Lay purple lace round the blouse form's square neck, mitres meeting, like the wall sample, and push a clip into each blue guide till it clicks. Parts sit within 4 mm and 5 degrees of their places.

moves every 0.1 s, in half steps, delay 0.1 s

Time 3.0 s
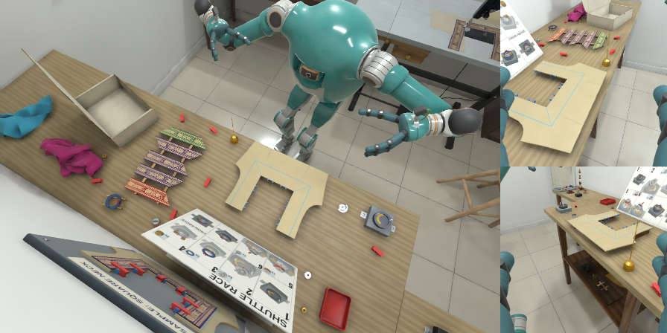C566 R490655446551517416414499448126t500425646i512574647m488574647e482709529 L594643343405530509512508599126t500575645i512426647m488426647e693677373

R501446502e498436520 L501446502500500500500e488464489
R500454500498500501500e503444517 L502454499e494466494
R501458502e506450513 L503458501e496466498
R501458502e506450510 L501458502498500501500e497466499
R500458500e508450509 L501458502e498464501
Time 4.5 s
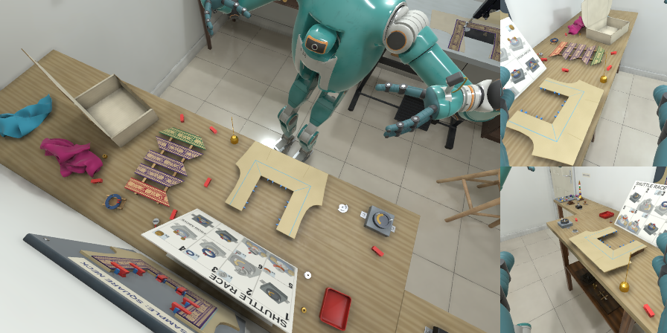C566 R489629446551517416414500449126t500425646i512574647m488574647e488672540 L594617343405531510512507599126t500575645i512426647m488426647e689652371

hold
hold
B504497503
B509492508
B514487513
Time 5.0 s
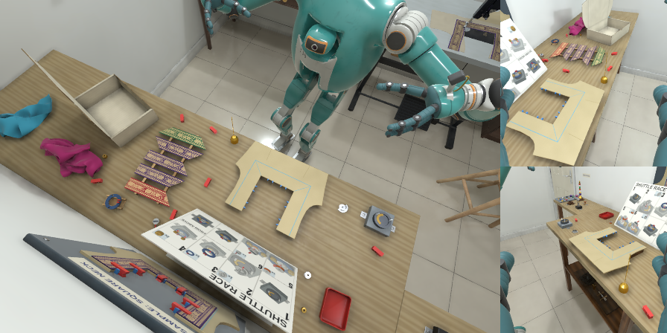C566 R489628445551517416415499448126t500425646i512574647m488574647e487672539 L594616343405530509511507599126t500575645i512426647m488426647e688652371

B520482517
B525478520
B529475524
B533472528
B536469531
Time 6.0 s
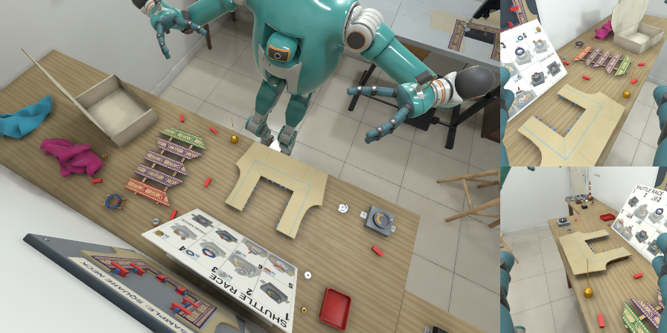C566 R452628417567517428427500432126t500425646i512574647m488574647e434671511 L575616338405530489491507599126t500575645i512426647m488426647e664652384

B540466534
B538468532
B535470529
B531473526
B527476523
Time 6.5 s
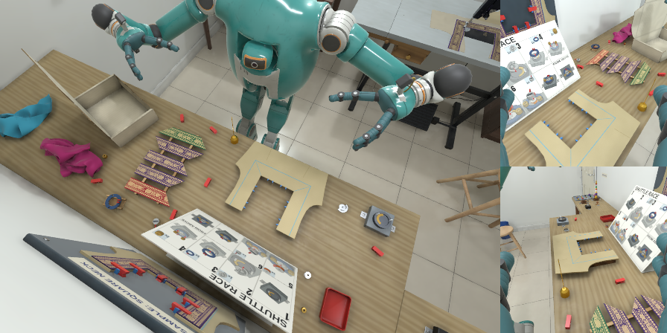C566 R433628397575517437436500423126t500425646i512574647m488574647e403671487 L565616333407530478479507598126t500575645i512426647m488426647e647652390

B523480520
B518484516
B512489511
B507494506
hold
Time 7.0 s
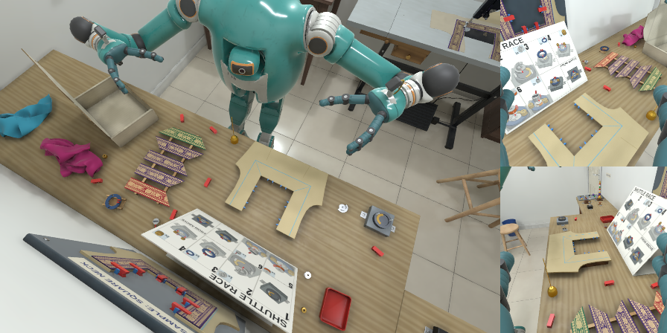C566 R424628386579517441440500420126t500425646i512574647m488574647e388671472 L560616330409531472473507596126t500575645i512426647m488426647e638652393

hold
hold
hold
hold
hold
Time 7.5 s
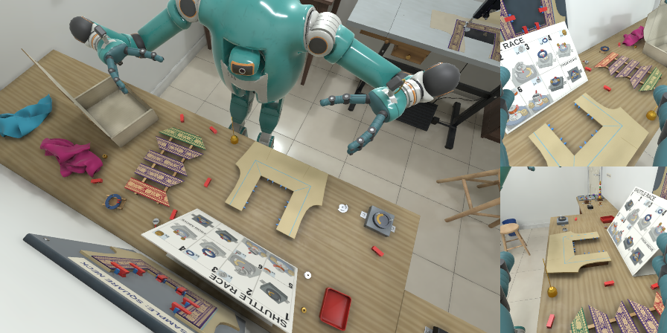C566 R425628386579517441440500420126t500425646i512574647m488574647e387671471 L561616330409530472473507596126t500575645i512426647m488426647e637652393

hold
E500501
E498514
E495541
E491571
E489588
E489583
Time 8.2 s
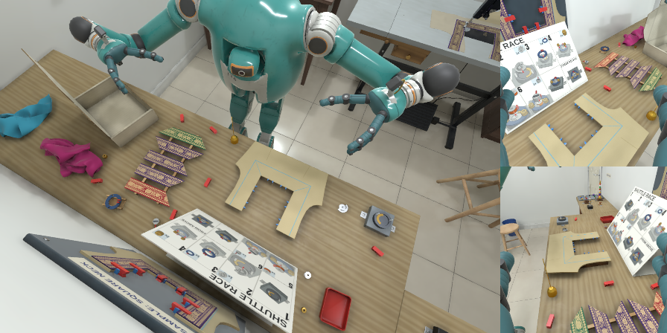C566 R425628386579517441441500420126t500425646i512574647m488574647e387671471 L561616330409530472473507596126t500575645i512426647m488426647e637652393

E493556
hold
hold
hold
hold
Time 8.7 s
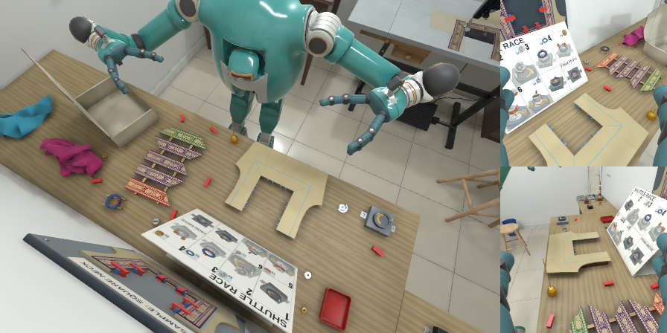C566 R425628386579517441441500420126t500425646i512574647m488574647e387671471 L561616330409530472473507596126t500575645i512426647m488426647e637652393

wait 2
L486508501500502498500t500497500i500504500m500504500
L466520504501506496500t500488500i500512500m500512500
L442532507501510494500t500488500i500512500m500512500
L424544509500512492500t500489500i500511500m500511500
L412550509502512489500t500493500i500511500m500511500
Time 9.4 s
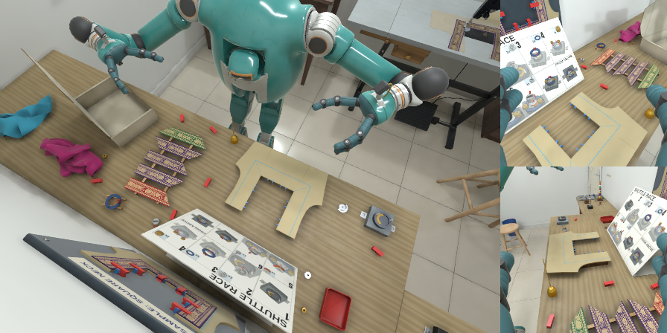C566 R425628386579517441440500420126t500425646i512574647m488574647e387671471 L553620331409533476477507597113t500566646i512436647m488436647e637652391

L408552508502514489500t500494500i500511500m500511500
L408552510500514490500t500495500i500511500m500511500
L408554510500514490500t500494500i500511500m500511500
L408554508500514490500t500493500i500511500m500511500
L408554508500514490500t500492500i500511500m500511500
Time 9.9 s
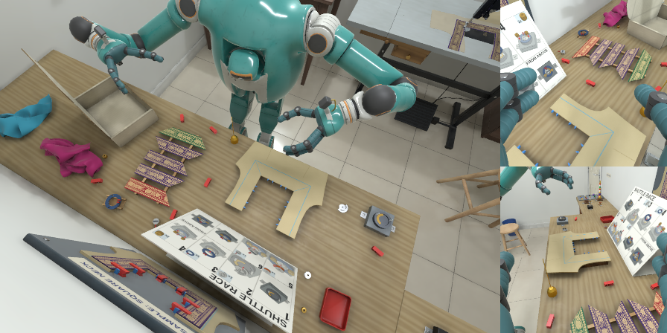C566 R425628386579517441440499420126t500425646i512574647m488574647e387671471 L529635334410542488491508599088t500556646i512451647m488451647e632647381

L408552510498514490500t500491500i500511500m500511500
L406552511498514490500t500491500i500505500m500505500
L406554509497514488500t500491500i500505500m500505500
L406554509497514488500t500491500i500503500m500503500
L406552509498514490500t500491500
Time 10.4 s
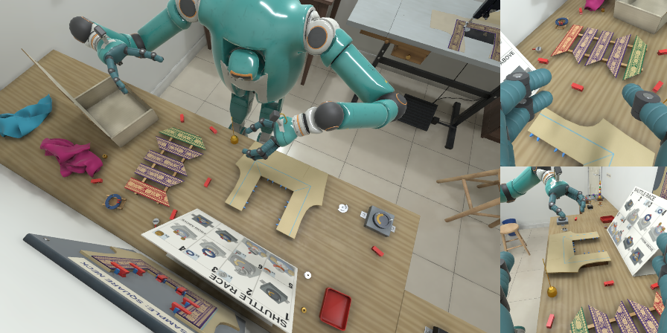C566 R425628386579517441440500420126t500425646i512574647m488574647e387671471 L503650337414551500505510599064t500544646i512463647m488463647e617648365

L408552510498514490500t500495499i500507499m500507499
L408554510498514490500i500501500m500501500
L408554510498514490500t500498500
L408552510495514489500t500499500i500498500m500498500
L408552510495514489500
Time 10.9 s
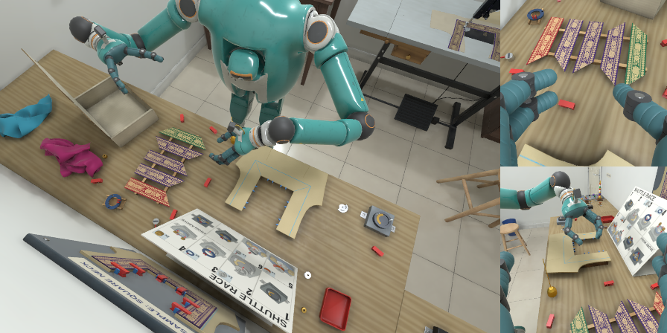C566 R425628386579517441440500420126t500425646i512574647m488574647e387671471 L478664340420559510520510597052t500536645i512467647m488467647e592656353

L406552509496514491500
L408554508496514491500
L408554510494514491500
L408554510494514491500
L408552510494514491500
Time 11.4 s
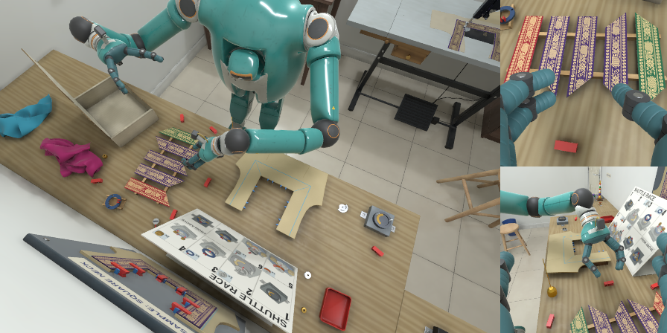C566 R425628386579517441440500420126t500425646i512574647m488574647e387671471 L452679343428567518535512593052t500535645i512466647m488466647e565659350

L408552510494514491500
L410552510494512491500
L416548511494512491500
L436536508494508493500
L458524503495504497500
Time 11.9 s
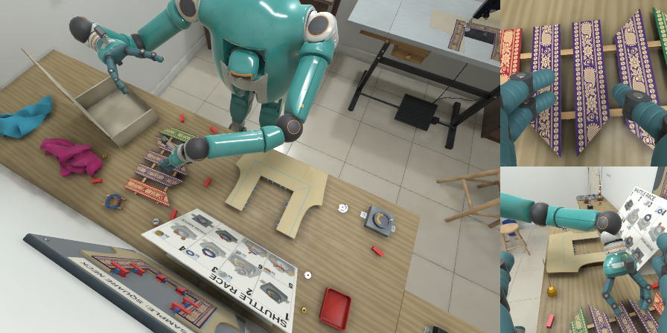C566 R425628386579517441440500420126t500425646i512574647m488574647e387671471 L428694346437574524548513587052t500535645i512466647m488466647e535657355

L482512500498502498500
hold
hold
hold
L490502510
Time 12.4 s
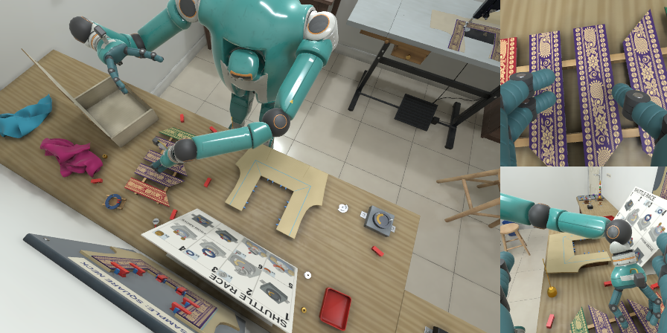C566 R425628386579517441441499420126t500425646i512574647m488574647e387671471 L422697347439576524551513585052t500535645i512466647m488466647e528655358

L481504523
L476504528500502500500
L477504526
L487502515
hold
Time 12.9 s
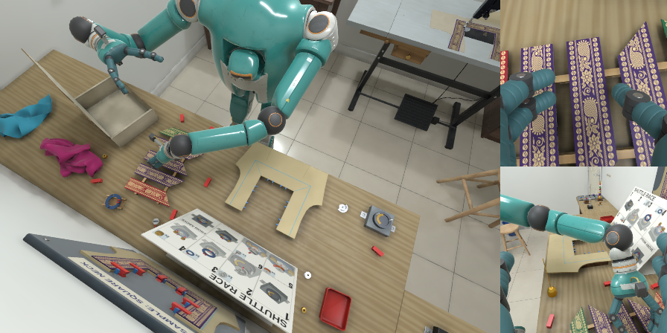C566 R425628386579517441441500420126t500425646i512574647m488574647e387671471 L418698352439576525551513585052t500535645i512466647m488466647e524655361

hold
L500500500
L500502500
L506512499
L513524495
L517530494
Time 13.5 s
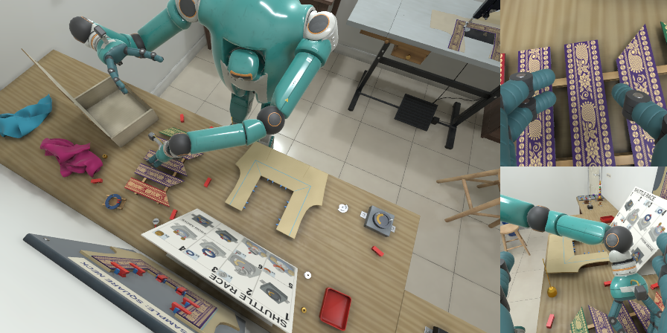C566 R425628386579517441441499420126t500425646i512574647m488574647e387671471 L418699352439576525551513585052t500535645i512466647m488466647e524656361

L515532495
L511530495
L505524497
L502520500
L500518502
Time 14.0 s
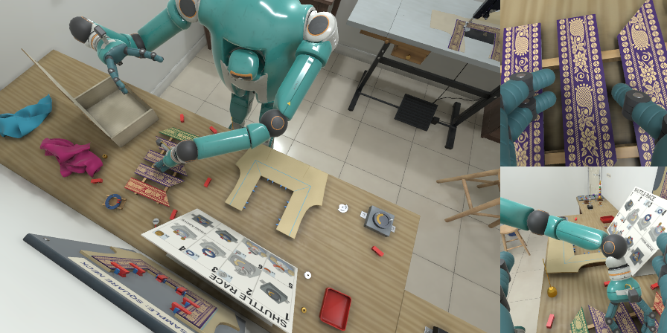C566 R425628386579517441440500420126t500425646i512574647m488574647e387671471 L421707351439576525551513585052t500535645i512466647m488466647e527661361

L500512500
hold
hold
Lt500496500i500504500m500504500
Lt500495500i500505500m500505500
Lt500495500
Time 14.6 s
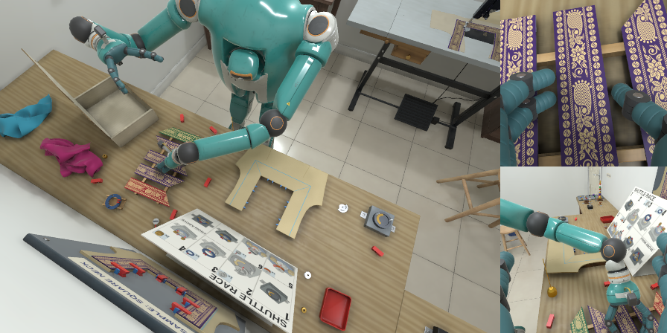C566 R425628386579517441441499420126t500425646i512574647m488574647e387671471 L421709351439576525551513585051t500535645i512467647m488467646e527662362

Lt500495500i500505500m500505500
Lt500498500i500501500m500501500
Lt500497499i500501499m500502499
L498498500t500496499i500502499m500505499
L498490500e503490493
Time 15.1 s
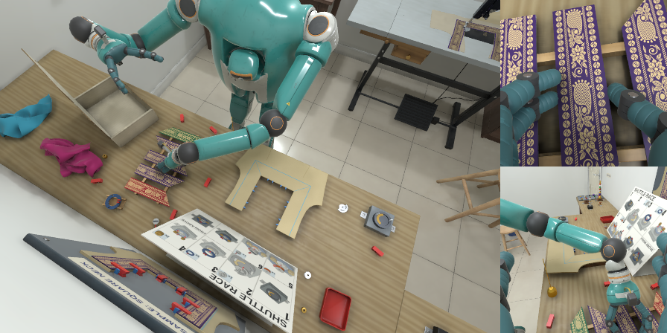C566 R425628386579517441441500420126t500425646i512574647m488574647e387671471 L421709351439576525551513585043t500530645i512472646m488469647e527662362

L500480500
L502472500
L500466500
L500468500
L500476500
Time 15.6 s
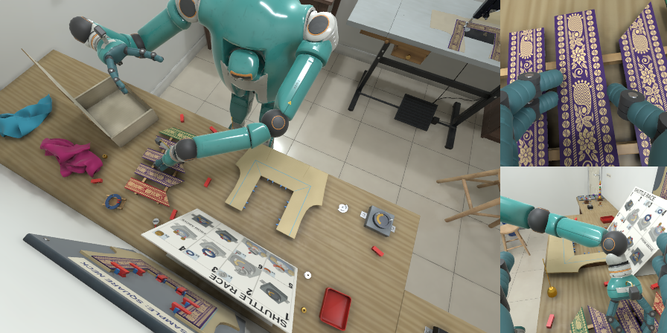C566 R425628386579517441441499420126t500425646i512574647m488574647e387671471 L421702351439576524551513585041t500530645i512473646m488470647e527659360

L500488500
hold
hold
L515494495500494500500
L536488486500488500500
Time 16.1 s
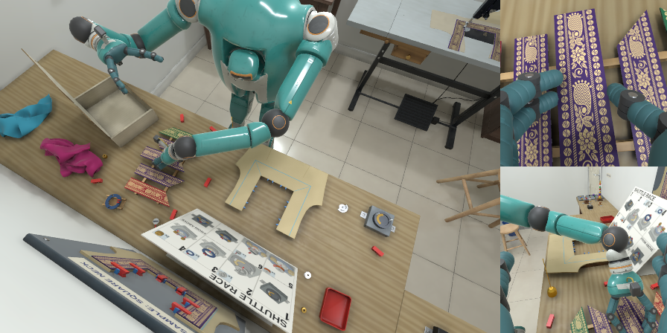C566 R425628386579517441441500420126t500425646i512574647m488574647e387671471 L421700351439576524551513585041t500530645i512474646m488470647e528657359

L562480476500480500500
L581474469500472500500
L595476464500468500500e608502470
L598480462500468500500
L600482461500468498500
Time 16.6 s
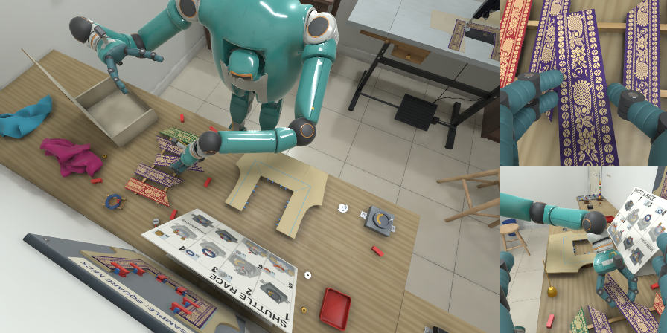C566 R425628386579517441441499420126t500425646i512574647m488574647e387671471 L441694343435576509529514595041t500530645i512474646m488470647e549659352

L600488463502466498500
L600490461502466500500
L600492461502468500500
L600494461500468498500
L600498461500466498500e589488513
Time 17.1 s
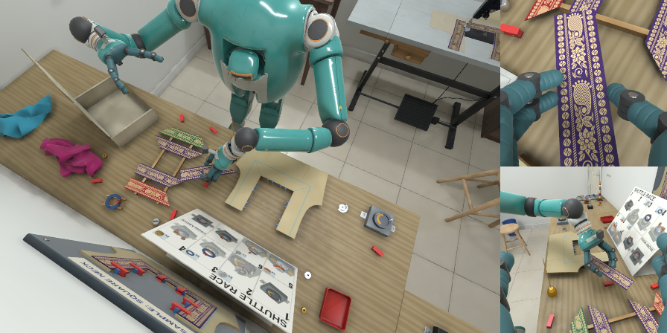C566 R425628386579517441441500420126t500425646i512574647m488574647e387671471 L469691332436576489499513599041t500530645i512474646m488470647e576660351

L600500461500466498500
L602498461502468500500
L600500461502468500500
L600502461500468498500
L600504461500466498500
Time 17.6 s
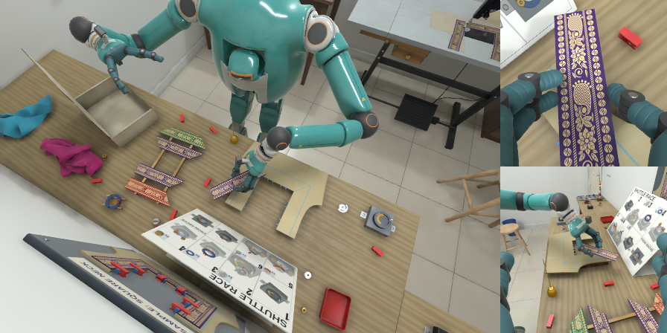C566 R425628386579517441441499420126t500425646i512574647m488574647e387671471 L497691321443577471468512594041t500530645i512474646m488470647e599656357

L600504461500466498500
L600506461502466500500e561472534
L600506461502468500500e557468534
L600510461500468498500e551474534
L598516462500466498500e544478533
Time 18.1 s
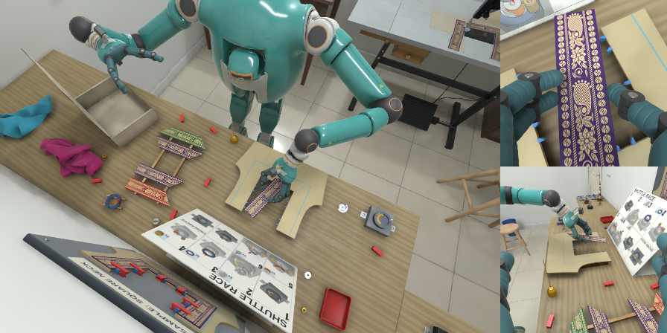C566 R425628386579517441440499420126t500425646i512574647m488574647e387671471 L524692310456578455441512580041t500530645i512474646m488470647e617650366

L594518463500466498500
L588514464500470500500
L570518474502478500500
L545510482500484498500
L521506491
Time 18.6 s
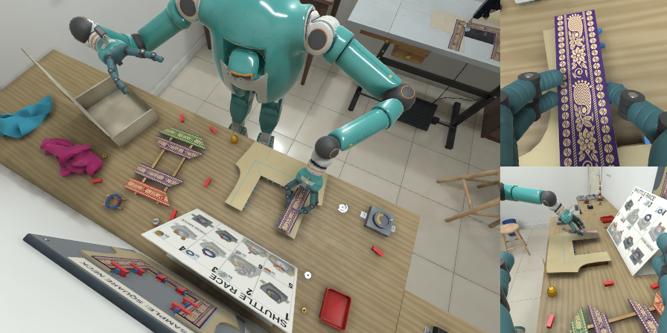C566 R425628386579517441440500420126t500425646i512574647m488574647e387671471 L547697300469578446422512561041t500530645i512474646m488470647e627645374

hold
L500500500
hold
hold
L492506502
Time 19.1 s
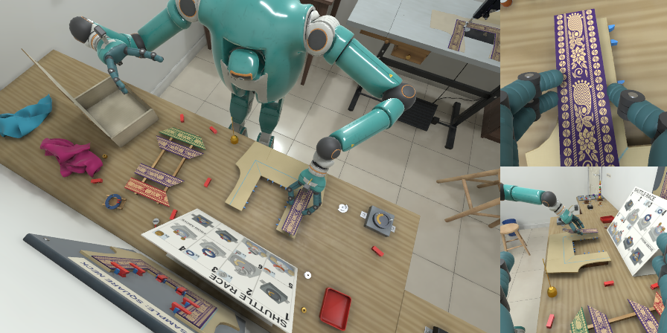C566 R425628386579517441441500420126t500425646i512574647m488574647e387671471 L549697300471578445421513560041t500530645i512474646m488470647e627645374

L486514501498500502500
L484520502
L488520503
L494516501
L500514500t500498500m500504500
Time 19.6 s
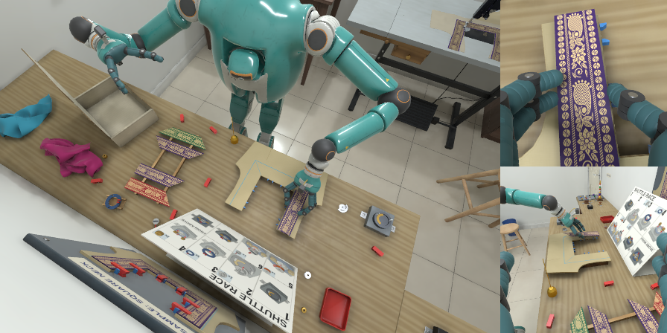C566 R425628386579517441441500420126t500425646i512574647m488574647e387671471 L546701300470577444421512560041t500530645i512474646m488470647e626649374

Lt500499500m500501500
L500504500t500501500i500499500m500499500
Lt500502500i500498500m500498500
Lt500504500i500496500m500496500
L500500500i500496500
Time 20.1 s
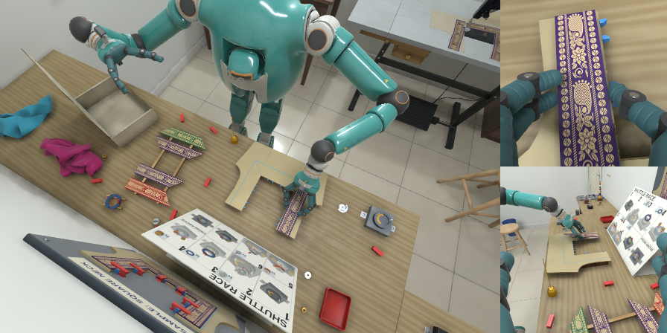C566 R425628386579517441441499420126t500425646i512574647m488574647e387671471 L546703300470577444421512560044t500532646i512473646m488469647e625651374

Lm500496500
Lm500497500
L498500500
L493500504t500501500i500498501m500501500
L487502507i500497501m500501500
L485502507
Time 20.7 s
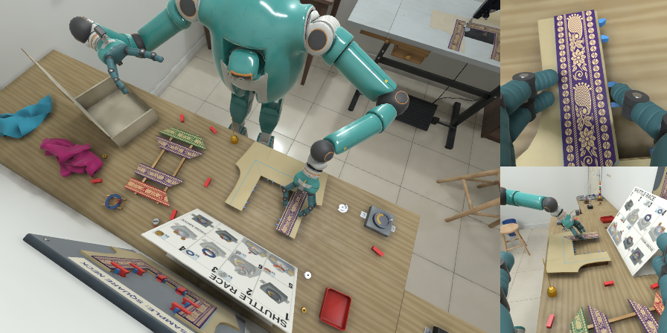C566 R425628386579517441441500420126t500425646i512574647m488574647e387671471 L545703301470578444421512560050t500534646i512469646m488465647e625651374

L487500507
L487500507500500500500
L487500507m500502500
hold
L496500501
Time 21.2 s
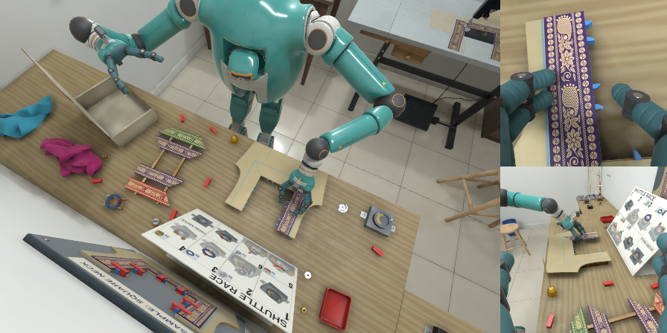C566 R425628386579517441441500420126t500425646i512574647m488574647e387671471 L542703302471577444421513559053t500535646i512467647m488463647e623653373

Lm500506499
Lm500507499
L498498500m500508499
L498484500m500509499
L494466501500502500500e504476491
L485454507500506500500m500510499
L471452517500510500500
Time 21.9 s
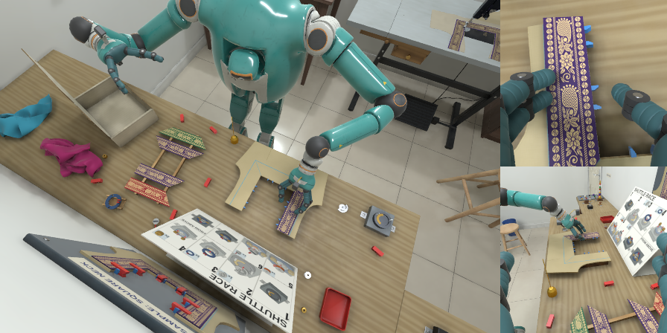C566 R425628385579517441441499420126t500425646i512574647m488574647e387671471 L541699302471577444421513560053t500535646i512467647m488463647e624651372

L449456528500518502500m500510499
L429472539500526502500
L416484545502532502500m500507499
L412482546500534500500m500500499
L411486551500534500500m500495500e459512470
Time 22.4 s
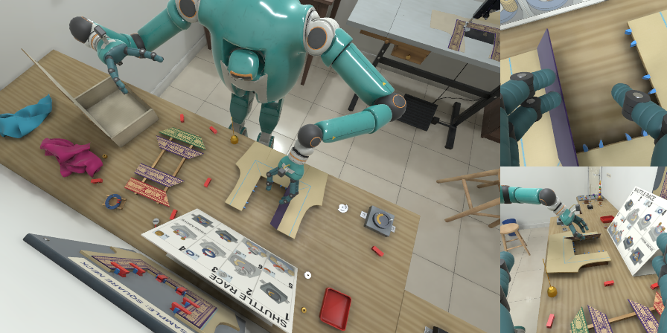C566 R425628386579517441440500420126t500425646i512574647m488574647e387672471 L526690311460577451433513574049t500535646i512467647m488472646e619650367

L409492551500534502500m500494501e452512470
L409494549500534502500m500495501
L411496549500534500500
L411498549500534500500
L411498549500534500500
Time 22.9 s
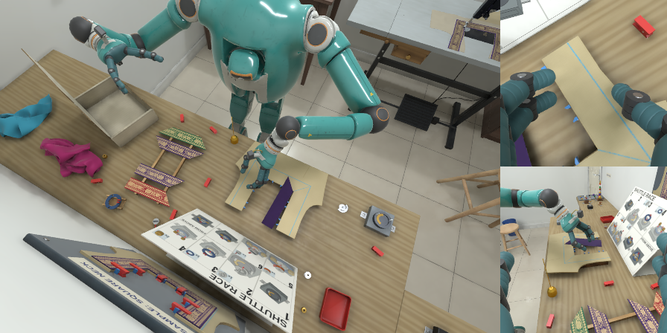C566 R425628386579517441441500420126t500425646i512574647m488574647e387671471 L502687325447577465460513591051t500535646i512467647m488467646e605654359

L409500549500534500500
L409500549500534502500
L411502549500532502500e425506478
L411502549502532500500
L409504549500534500500
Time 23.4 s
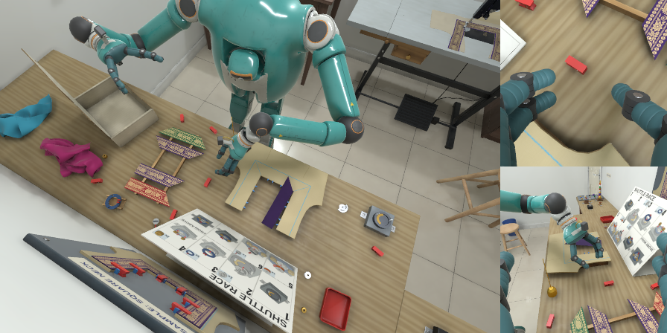C566 R425628386579517441440500420126t500425646i512574647m488574647e387671471 L477687339438577483490513599051t500535646i512467647m488466646e586658352

L409508549500534502500
L411512549500534502500
L411514549500534500500
L411518549500534500500
L412522548500534500500
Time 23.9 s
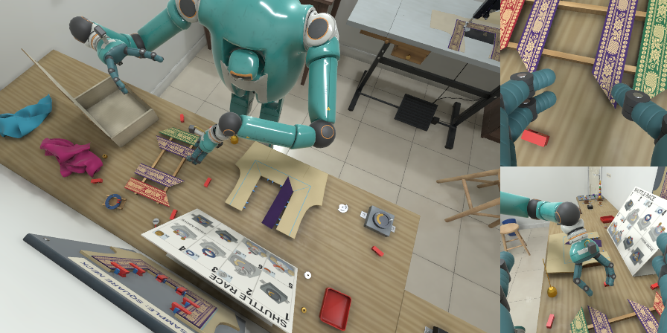C566 R425628386579517441441499420126t500425646i512574647m488574647e387671471 L452690353436577504522513597051t500535646i512467647m488466646e562660350

L418528545500532500500
L423530542500530502500
L441526532500522502500
L464518520500514500500
L484508510
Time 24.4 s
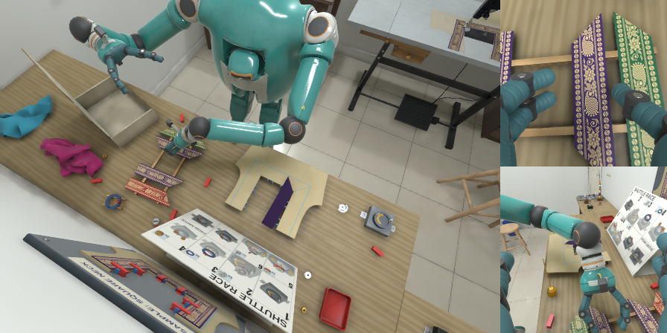C566 R425628386579517441440500420126t500425646i512574647m488574647e387671471 L430697365440577522548513587051t500535646i512467647m488466646e540661355

hold
hold
L500500498
hold
L500502500500502500500
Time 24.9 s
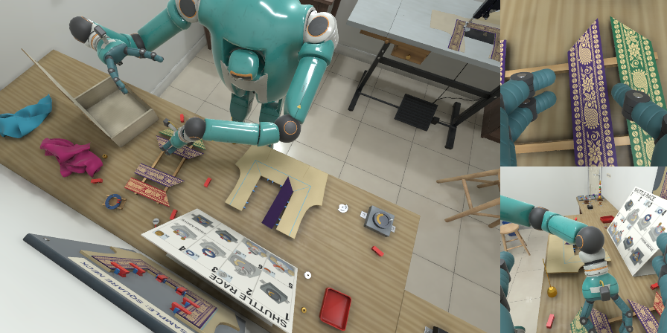C566 R425628386579517441441499420126t500425646i512574647m488574647e387671471 L428698366440577524551513585051t500535646i512467647m488466646e538661356

L502512502
L503524503
L503530503
L502530502e505508503
L502528502500502500500
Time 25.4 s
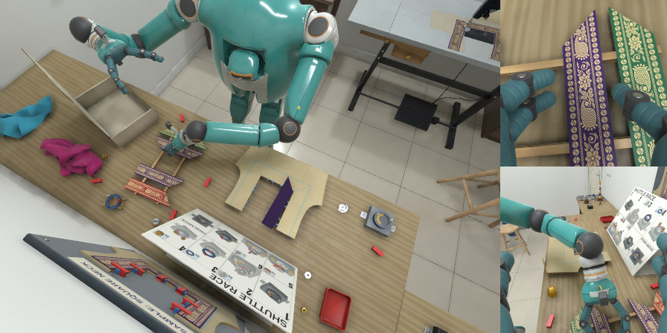C566 R425628386579517441441500420126t500425646i512574647m488574647e387671471 L429703367441577524551513585051t500535646i512467647m488466646e538663357

L502524500
L500520500
L500516500
L500510502
hold
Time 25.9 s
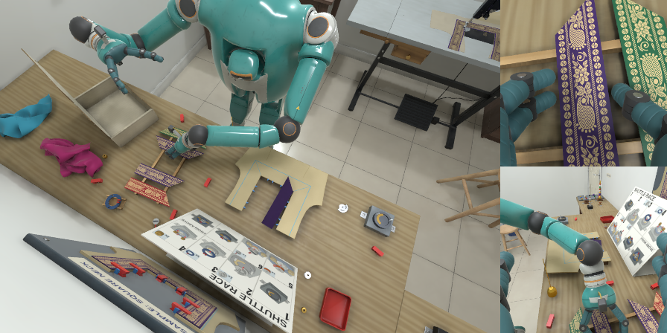C566 R425628386579517441441500420126t500425646i512574647m488574647e387671471 L429709367441577525552513584051t500535646i512467647m488466646e538665358

hold
Lt500496500i500504500m500504500
Lt500495500i500505500m500505500
Lt500495500i500505500
Lt500495500i500505500m500505500
Lt500498500i500501500m500501500
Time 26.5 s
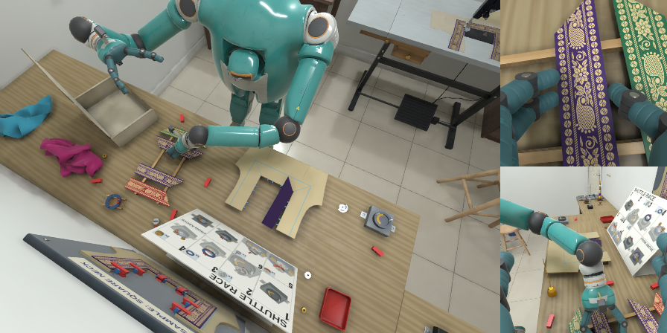C566 R425628386579517441441500420126t500425646i512574647m488574647e387671471 L429709367441577525552513584044t500531646i512471647m488470647e538666358

Lt500497499i500501499m500503499
Lt500496499i500502499m500505499
L500490498
L500480498
L500470500
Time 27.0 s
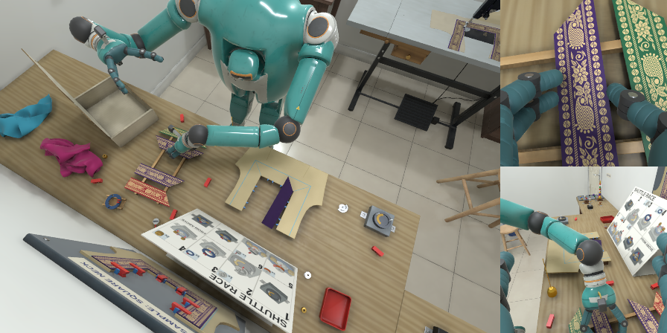C566 R425628386579517441441500420126t500425646i512574647m488574647e387671471 L429708367441577525552513584041t500530645i512474646m488470647e538665358

L500468500
L500470500
L500476500
L500486500
hold
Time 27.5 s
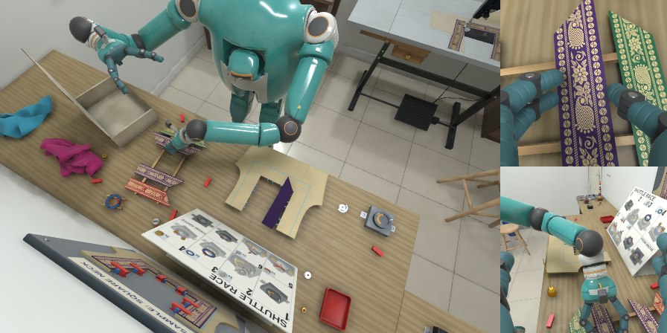C566 R425628386579517441441500420126t500425646i512574647m488574647e387671471 L429700367441577525552513584041t500530645i512474646m488470647e538662357

hold
L510488492500496500500
L522476481500490500500
L542458466502482500500
L557446454502476500500
